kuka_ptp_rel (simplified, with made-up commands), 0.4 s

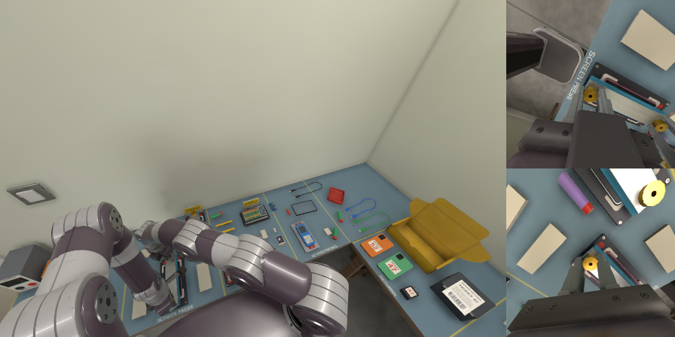R joints -47 82 7 38 0 53 -100, 435 216 54, 0 -1 -100, -53 -85 1, 27. L joints 7 28 57 109 0 -14 102, 262 213 52, -1 0 -100, 95 31 -1, 27. Torso joints 825. Base. Camera 20 -25 885, 68 -24 -69, -33 -94 0

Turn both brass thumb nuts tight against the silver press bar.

R: PTP_REL {A1 0.03, A2 -0.19, A3 0.47, A4 0.25, A5 -0.03, A6 -0.68, A7 50.72}
R: GRIP(20.5)
L: PTP_REL {A1 0.01, A2 0.16, A3 0.74, A4 -0.50, A5 -0.43, A6 -0.68, A7 -50.26}
L: GRIP(20.5)
SET_torso({t1 2.5})
